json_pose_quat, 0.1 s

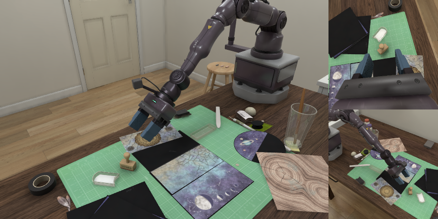R 674 35 109, 77 -3 -64, -3 -100 0, 56. Camera 954 505 496, -53 -68 -51, -78 62 -2
{"arm": {"position": [0.674, 0.035, 0.109], "rotation": [0.008, 0.905, -0.014, 0.426], "gripper": 0.056}}

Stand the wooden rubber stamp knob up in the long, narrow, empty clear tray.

{"arm": {"position": [0.698, 0.038, 0.095], "rotation": [-0.001, 0.893, 0.005, 0.450]}}
